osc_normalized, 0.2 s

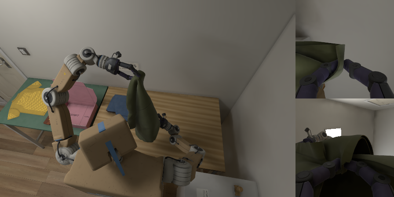R 387 -69 1189, 3 74 67, -9 67 -74, 0, tips 0 -10 144, 0 5 142. L 340 -37 1607, -11 -95 -28, -5 -27 96, 0, tips 0 4 147, 0 -11 147. Base. Camera -173 -202 2144, 58 14 -80, 18 -98 -5

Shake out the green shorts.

[0.091, -0.035, 0.027, -0.027, 0.111, 0.081, 1.00, 0.000, 0.000, 0.000, 0.000, 0.000, 0.000, -0.033, 0.007, -0.016, -0.004, -0.015, 0.002, 1.00, 0.000, 0.000, 0.000, 0.000, 0.000, 0.000, 0.000, 0.000, 0.000]
